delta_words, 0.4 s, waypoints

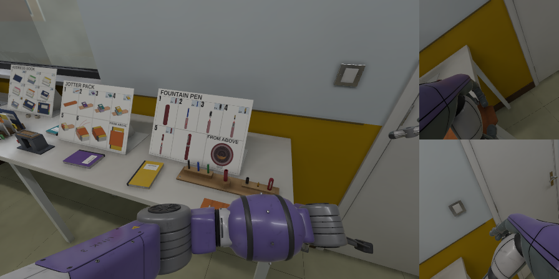R 412 188 338, -36 57 73, 90 0 44, 96, tips 15 -12 123, 21 105 124, 4 106 126, -12 107 122. L 261 521 307, 3 100 -1, -31 0 -95, 21, tips 17 -21 107, 18 -70 108, 7 -45 62, -10 -43 55. Base. Head 19 33. Camera 528, 0 54 84, 100 0 0

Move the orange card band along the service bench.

R right 0t500500500i500500500m500500500r500500500 L right 1 down 8 tipleft 1 close 15t500485494i502515493m500500500r500500500 B500500500
